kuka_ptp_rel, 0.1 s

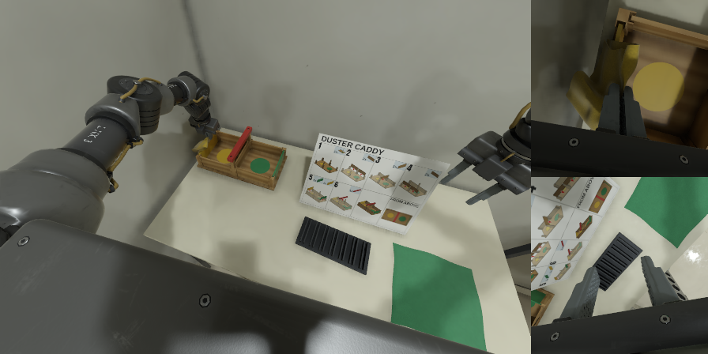R joints 127 47 -123 118 -75 20 25, 457 -346 376, -1 0 -100, -75 -66 0, 50. L joints 81 26 -114 36 -55 7 -76, 702 438 125, 22 12 -97, -6 -99 -13, 3. Torso joints 917. Head 15 55. Camera 120 19 752, 56 15 -82, 26 -97 0

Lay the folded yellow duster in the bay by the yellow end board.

L: PTP_REL {A1 -0.80, A2 -0.17, A3 0.76, A4 -0.33, A5 0.78, A6 1.81, A7 -0.30}
L: GRIP(0.0)
